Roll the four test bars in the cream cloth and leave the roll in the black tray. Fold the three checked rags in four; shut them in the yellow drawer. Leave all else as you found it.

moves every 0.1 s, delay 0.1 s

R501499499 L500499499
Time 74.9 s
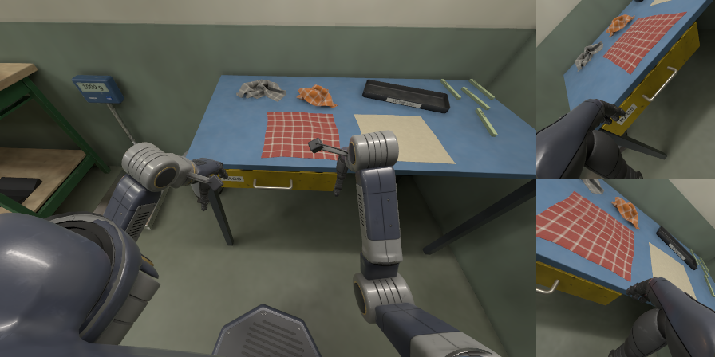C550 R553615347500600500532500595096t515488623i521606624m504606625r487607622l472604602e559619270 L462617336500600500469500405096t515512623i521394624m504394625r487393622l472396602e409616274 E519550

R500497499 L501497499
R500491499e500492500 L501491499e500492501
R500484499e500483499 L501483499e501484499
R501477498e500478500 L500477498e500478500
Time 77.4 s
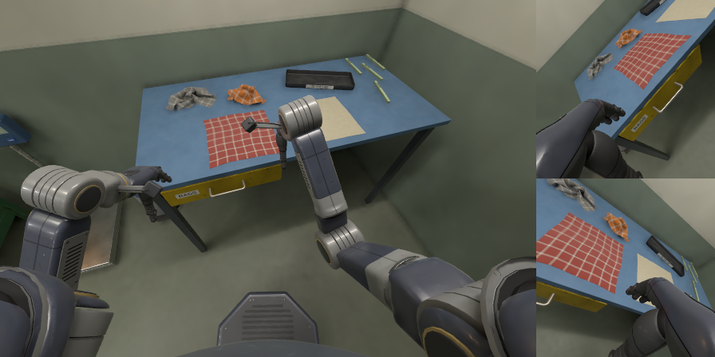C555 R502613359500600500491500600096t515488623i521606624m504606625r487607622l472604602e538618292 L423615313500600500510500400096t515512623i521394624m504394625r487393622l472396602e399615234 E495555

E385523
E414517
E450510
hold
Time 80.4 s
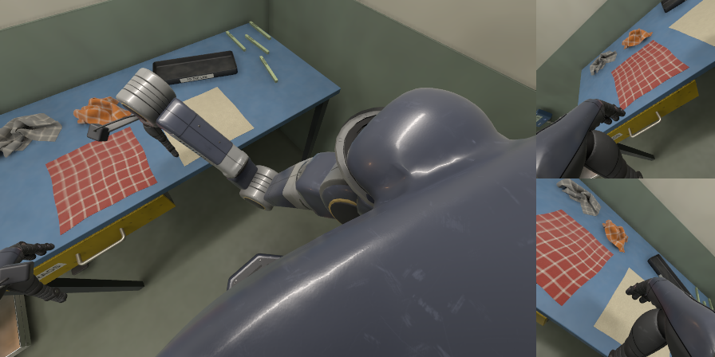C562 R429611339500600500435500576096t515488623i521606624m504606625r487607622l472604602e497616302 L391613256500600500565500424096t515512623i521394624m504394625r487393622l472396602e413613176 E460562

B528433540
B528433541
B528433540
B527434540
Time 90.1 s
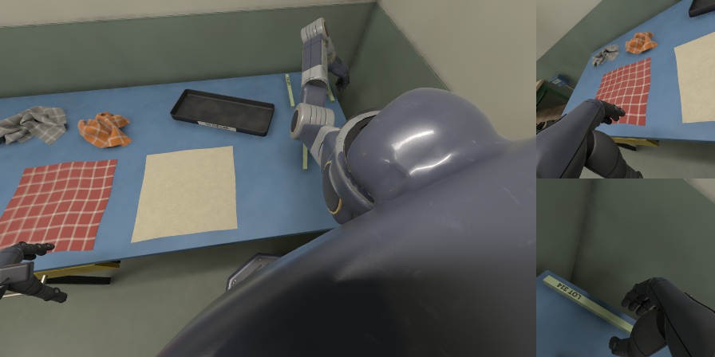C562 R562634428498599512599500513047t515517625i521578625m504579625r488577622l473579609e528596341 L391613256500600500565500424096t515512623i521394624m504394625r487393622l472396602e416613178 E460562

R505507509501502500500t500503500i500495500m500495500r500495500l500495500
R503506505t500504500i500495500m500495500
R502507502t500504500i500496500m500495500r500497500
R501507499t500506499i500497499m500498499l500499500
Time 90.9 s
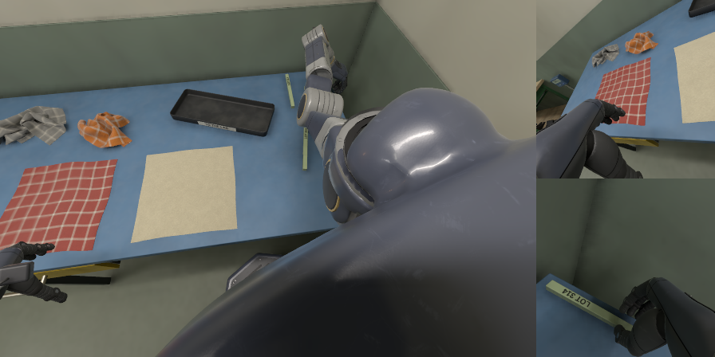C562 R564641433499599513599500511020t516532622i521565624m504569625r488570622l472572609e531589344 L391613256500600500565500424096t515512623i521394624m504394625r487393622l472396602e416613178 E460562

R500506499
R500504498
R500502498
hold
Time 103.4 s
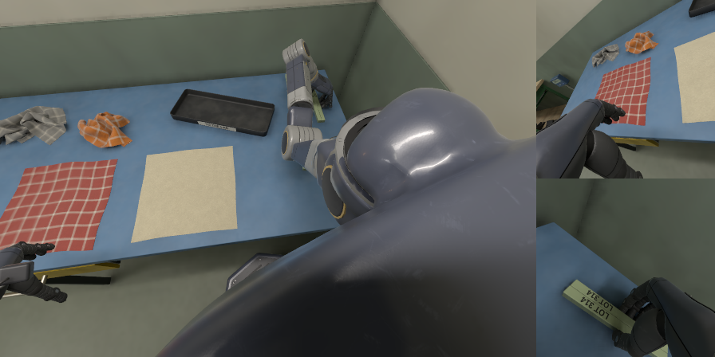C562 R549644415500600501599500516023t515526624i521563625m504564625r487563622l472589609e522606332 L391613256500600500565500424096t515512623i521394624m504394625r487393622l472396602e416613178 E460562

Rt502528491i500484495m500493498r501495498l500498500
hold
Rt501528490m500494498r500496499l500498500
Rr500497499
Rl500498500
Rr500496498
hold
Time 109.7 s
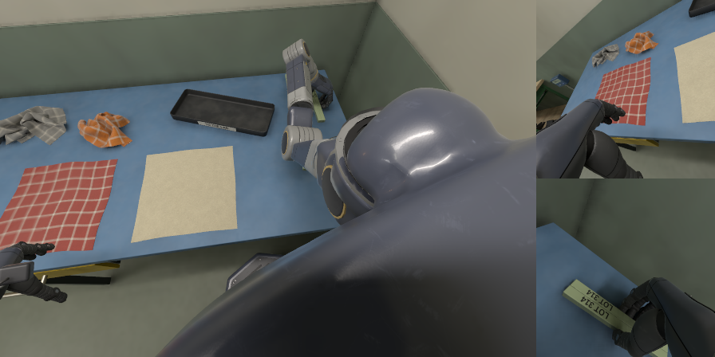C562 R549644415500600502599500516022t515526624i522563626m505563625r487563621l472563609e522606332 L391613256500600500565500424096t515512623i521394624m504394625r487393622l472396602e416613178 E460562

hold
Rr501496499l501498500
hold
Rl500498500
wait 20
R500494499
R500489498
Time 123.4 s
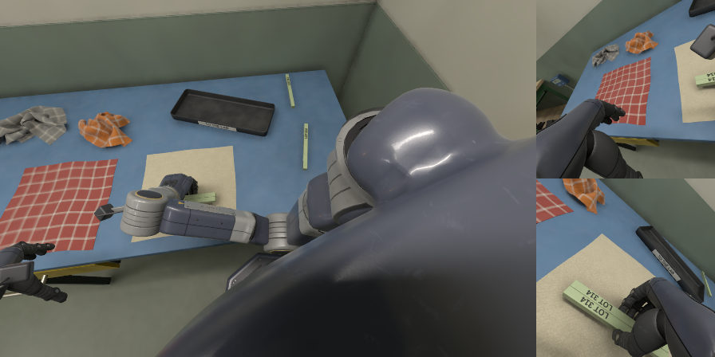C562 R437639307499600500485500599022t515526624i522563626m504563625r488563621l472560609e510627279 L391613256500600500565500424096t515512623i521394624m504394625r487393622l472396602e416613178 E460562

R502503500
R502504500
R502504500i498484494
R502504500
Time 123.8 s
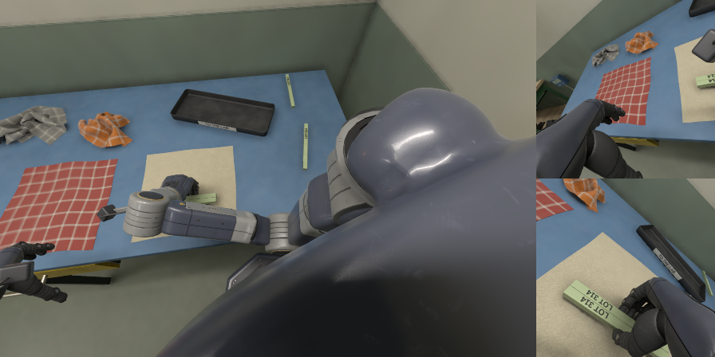C562 R437641307499600500485500599022t515526624i521564626m504564625r488563621l472560609e511627279 L391613256500600500565500424096t515512623i521394624m504394625r487393622l472396602e416613178 E460562

R502504500
R502504500t501527491
R502504500
Rr500498499
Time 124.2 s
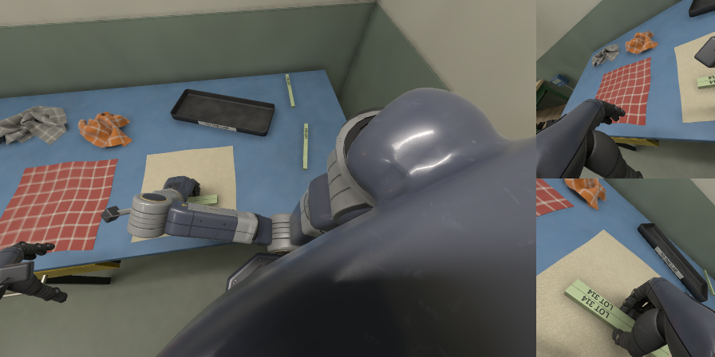C562 R437643307499600500484500599022t515526624i520564626m504563625r488563621l472560609e512627279 L391613256500600500565500424096t515512623i521394624m504394625r487393622l472396602e416613178 E460562

hold
hold
Ri501484495
hold
R502500501
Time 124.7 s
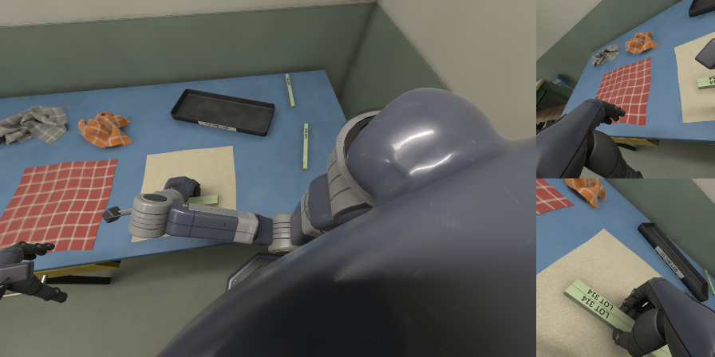C562 R437644307499600500485500599022t515526624i521564626m504564625r488563621l472560609e513628279 L391613256500600500565500424096t515512623i521394624m504394625r487393622l472396602e416613178 E460562

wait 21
Rt500517495i499490497m500495498r500499500
Rt500503500i500498500m500499500r500499500
Rt500499500i500501500m500501500r500501500l500501500
Rt500498500i500502500m500503500r500503500l500503500
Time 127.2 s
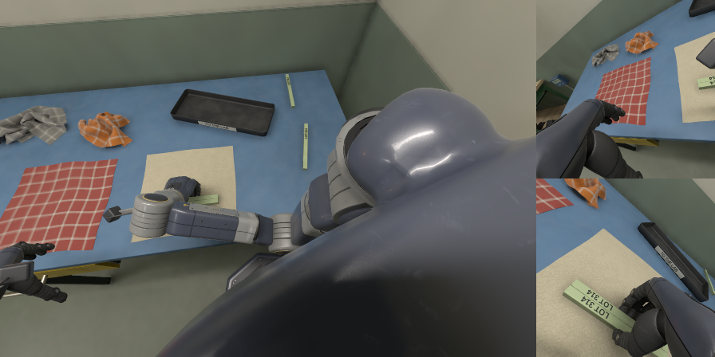C562 R438644307499600500485500599024t515526624i521564626m504564625r488564621l472560609e513628279 L391613256500600500565500424096t515512623i521394624m504394625r487393622l472396602e416613178 E460562

Rt500497500i500504500m500504500r500504500l500505500
Rt500495500i500507500m500506500r500506500l500508500
Rt500498499m500504500l500509500
R501499500t500500499i500503499l500509500
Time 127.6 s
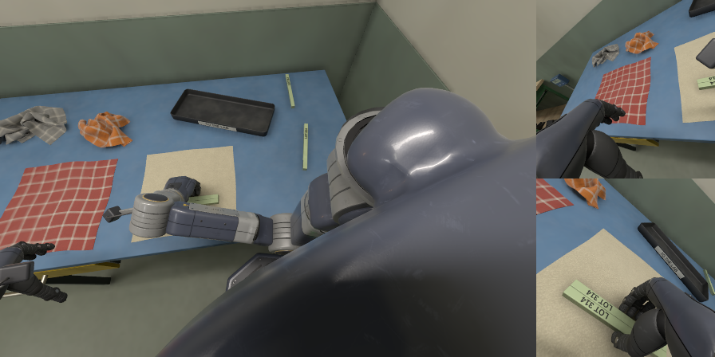C562 R438644307499600500485500599032t515522625i521569626m504569625r487568621l472565609e513628279 L391613256500600500565500424096t515512623i521394624m504394625r487393622l472396602e416613178 E460562

Rt500501500m500501500r500502500
hold
R502499500
R502496500t500501500
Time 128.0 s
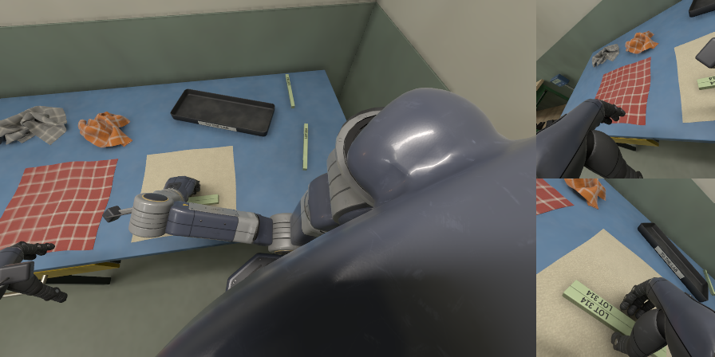C562 R437644307499600500485500599035t515521624i521572625m504571625r487572621l472574609e513628279 L391613256500600500565500424096t515512623i521394624m504394625r487393622l472396602e416613178 E460562

R502491500i500499500
R502484501
R503478501
R503474501
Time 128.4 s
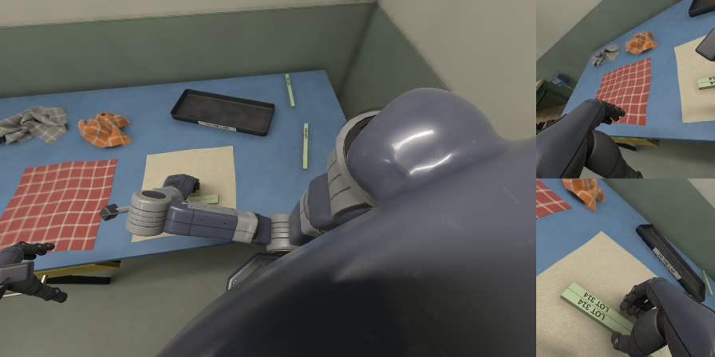C562 R438640307499600500484500599034t515522624i521571625m504571625r487572621l472574609e511627279 L391613256500600500565500424096t515512623i521394624m504394625r487393622l472396602e416613178 E460562

R503476501
R502487501
R501496500
hold
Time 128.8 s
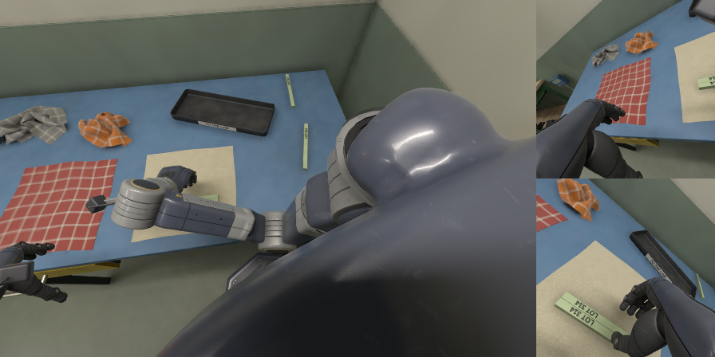C562 R438631308499600500485500599034t515522624i521571625m504571625r487572621l472574609e507626279 L391613256500600500565500424096t515512623i521394624m504394625r487393622l472396602e416613178 E460562

hold
hold
R517497512500506501500
R533495525500513501500
R538494530500515501500
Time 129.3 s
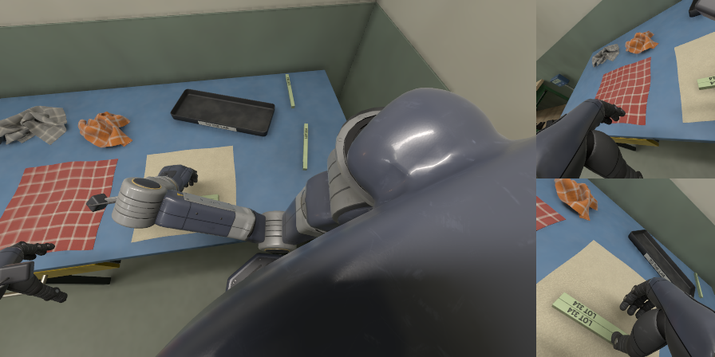C562 R441630310498600500488500599034t515522624i521571625m504571625r487572621l472574609e508626280 L391613256500600500565500424096t515512623i521394624m504394625r487393622l472396602e416613179 E460562

R537495530500514501500
R535496530500514501500
R534496529500515500500r500499500l500499500
R534496529501515500500t500505500i500498500m500499500
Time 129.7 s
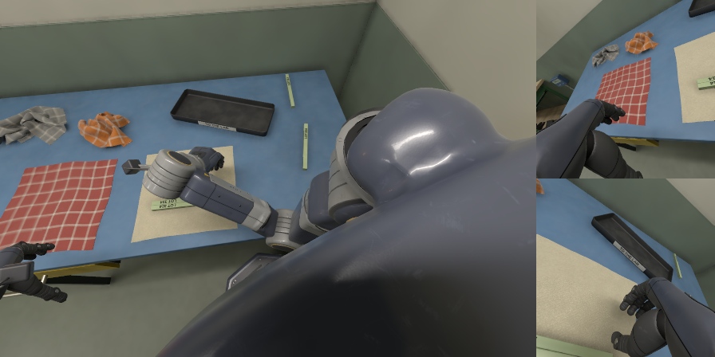C562 R456628323496600500510500599034t515522624i521571625m504571625r487572621l472574609e513628281 L391613256500600500565500424096t515512623i521394624m504394625r487393622l472396602e416613178 E460562

R533496530501515500500t499500500i500501500m500501500
R532497530500514501500t499500500i499500500m500499500
R531497531500514501500t500499500
R529498531501515500500
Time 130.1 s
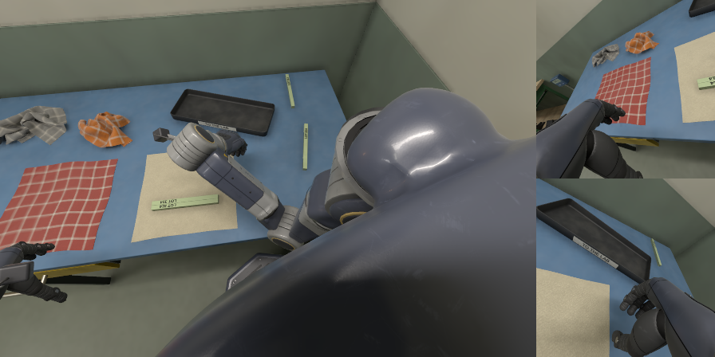C562 R471627337496600501533501595033t515523624i521571625m504571625r487571621l472573609e515628283 L391613256500600500565500424096t515512623i521394624m504394625r487393622l472396602e416613178 E460562

R528498531501515500500
R527499530500514501500i501500500
R527500531500514501500e490496507
R526500533501514500500e489496509
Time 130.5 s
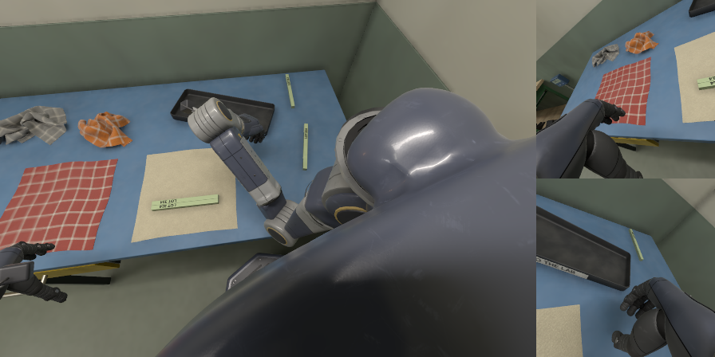C562 R483626351495600502553501585032t515523624i521571625m504570625r487571621l472573609e513627286 L391613256500600500565500424096t515512623i521394624m504394625r487393622l472396602e416613178 E460562

R526500533502513500500
R526501536502512501500
R526501539502512501500
R527502540502513500500
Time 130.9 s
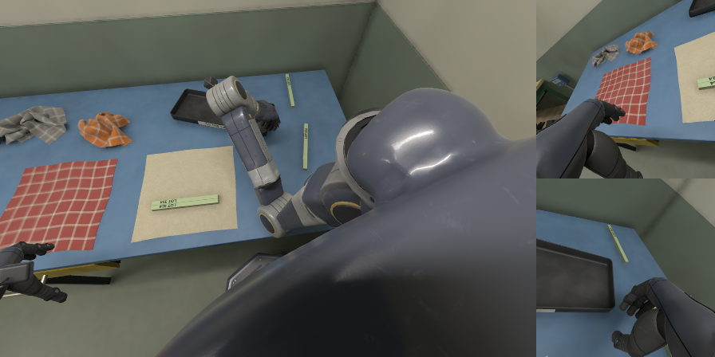C562 R494626366495600504569500573032t515523624i521571625m504570625r487571621l472573609e508625292 L391613256500600500565500424096t515512623i521394624m504394625r487393622l472396602e416613178 E460562

R526502541501512500500
R525502542501512501500
R525503542502513501500r500499500
R524504542502512500500t500505499i500498500m500499500
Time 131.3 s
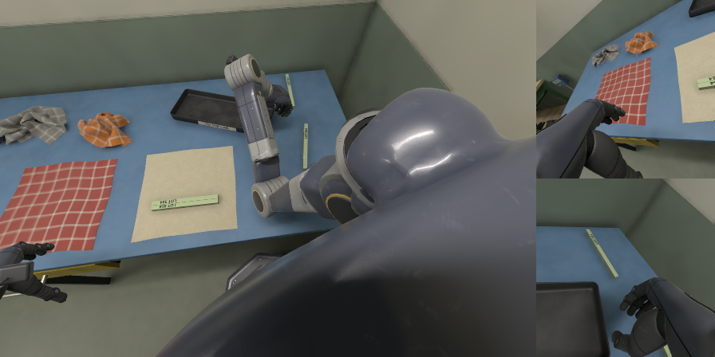C562 R505627385495600506581500558032t515523624i521571625m504570625r487571621l472573609e504620303 L391613256500600500565500424096t515512623i521394624m504394625r487393622l472396602e416613178 E460562

R522504541502512500500t500499500i500501500m500501500
R521504539502513501500t500504500i500498500m500499500
R519504537502512501500t500498500i499500500m500500501
R517504534502512500500t500499500
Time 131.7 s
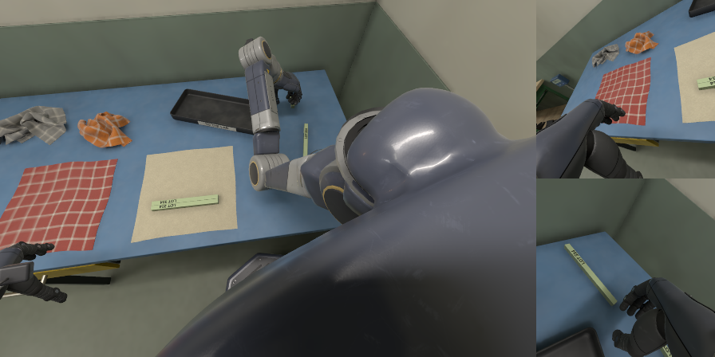C562 R515630403496600509591500541030t515525624i521570625m504570625r488570621l472573609e502611316 L391613256500600500565500424096t515512623i521394624m504394625r487393622l472396602e416613178 E460562

R515504531502512500500l500499500
R512504528502512501500m500499499
R510505523502513501500i501500500
R508505517502513500500
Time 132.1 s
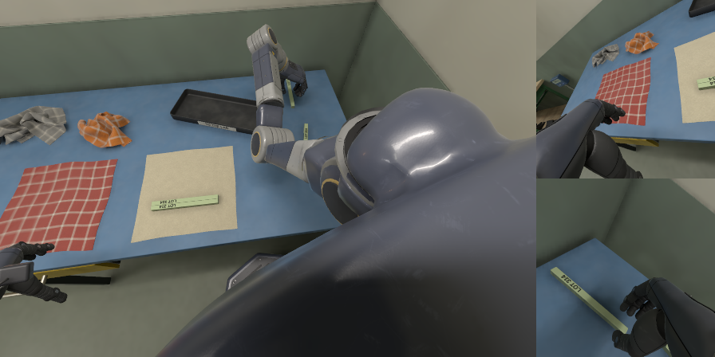C562 R522632418497599511597500524030t515524624i520570625m504570626r488570621l472572609e503601329 L391613256500600500565500424096t515512623i521394624m504394625r487393622l472396602e416613178 E460562

R505505513502511500500
R502505509501506500500
R501506506
R500507505
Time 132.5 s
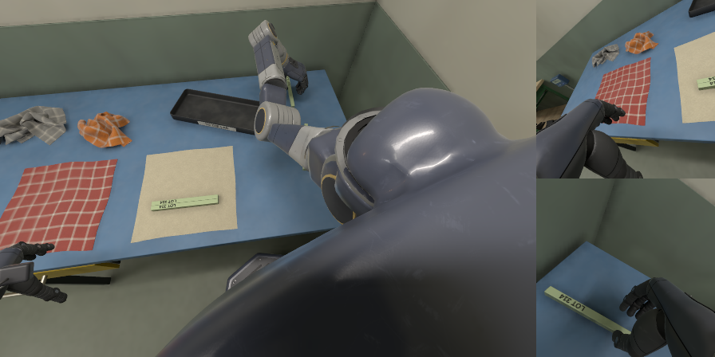C562 R524635424499599513600500508030t515524624i521569625m504569625r488570621l472572609e506592337 L391613256500600500565500424096t515512623i521394624m504394625r487393622l472396602e416613178 E460562

R500509504
R501510502
R501509501
R500505500
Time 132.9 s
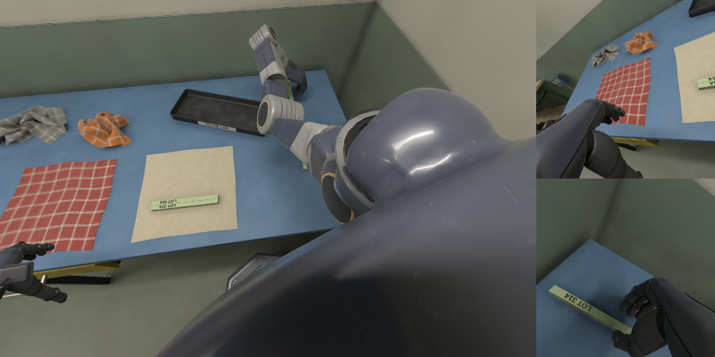C562 R524639427499599513600500508030t515524624i521569625m504569625r488570621l472572609e508590339 L391613256500600500565500424096t515512623i521394624m504394625r487393622l472396602e416613178 E460562

hold
hold
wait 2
R500500498
hold
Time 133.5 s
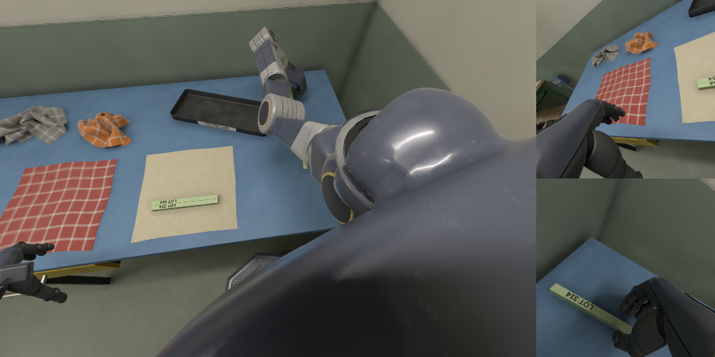C562 R524640427499599513600500509030t515524624i521569625m504569625r488570621l472572609e508590339 L391613256500600500565500424096t515512623i521394624m504394625r487393622l472396602e416613178 E460562

R500499498
hold
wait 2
R500503499
R500507498501501501500
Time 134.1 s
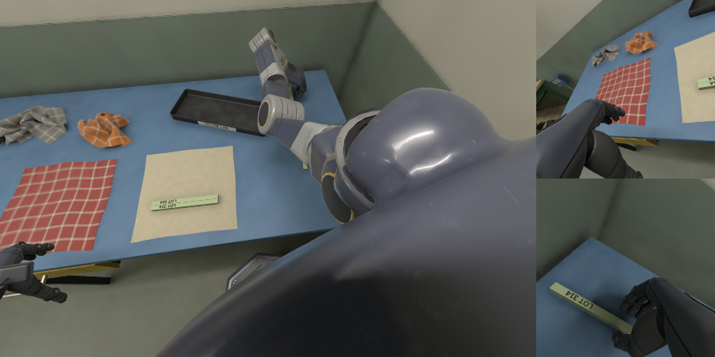C562 R524640427499599513600500509030t515524624i521569625m504569625r488570621l472572609e508590339 L391613256500600500565500424096t515512623i521394624m504394625r487393622l472396602e416613178 E460562

R500507498
R500506499
R501503499
R501501499
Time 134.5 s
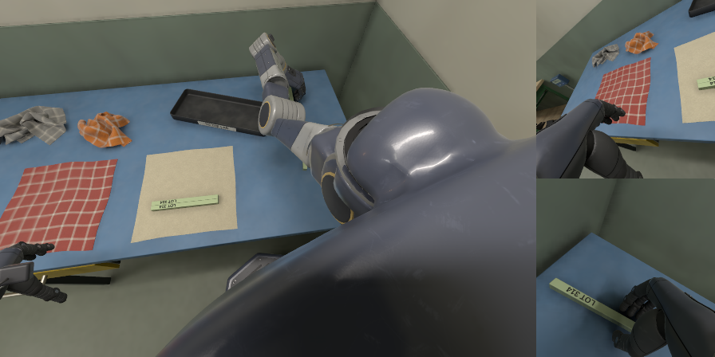C562 R523644427498599514600501508030t515524624i521569625m504569625r488570621l472572609e508590339 L391613256500600500565500424096t515512623i521394624m504394625r487393622l472396602e416613178 E460562

hold
hold
Rt500503500i500497500m500497500r500497501l501496500
Rt500504500i500496500m500496500r500496501l501495500
Ri500496500r500495500l500495500
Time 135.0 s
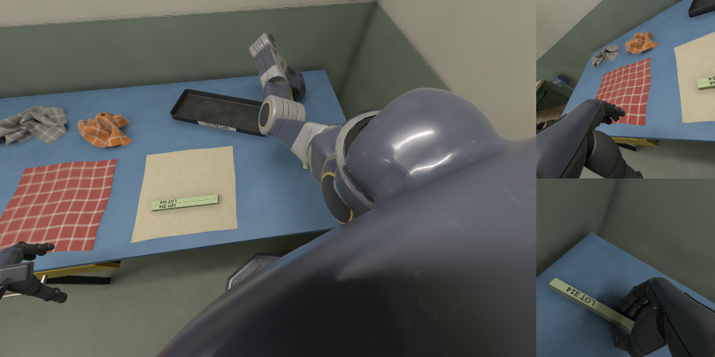C562 R523644427498599514600501508027t515526624i521568625m504567625r488569622l472570609e509590339 L391613256500600500565500424096t515512623i521394624m504394625r487393622l472396602e416613178 E460562

Rt500503500i500496500m500496500r500494500l500495500
Rt500503500i500496500r500494500l500495500
Rt500503500i500496500m500496500r500495500l500494500
Rt500503500i500496500m500496500r500494500l500494500
